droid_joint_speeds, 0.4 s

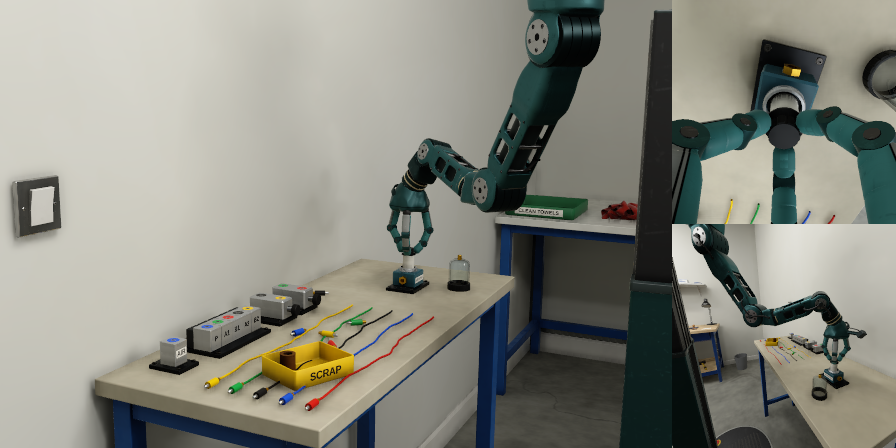R joints 45 25 83 15 -71 157, 454 -334 100, 0 0 -100, -92 38 0, 23, tips 0 -20 152, 17 10 152, -17 10 152. Torso joints 824. Base. Camera -99 1541 519, 36 -91 -18, -93 -37 0

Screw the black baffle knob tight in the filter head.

[0.19, 0.36, -0.62, 0.94, -0.85, -2.05, 0.78, 0.000, -0.010, 0.001, 0.011, 0.006, 0.001, -0.010, 0.004, 0.000, 0.000, 0.000, 0.000, 0.000]
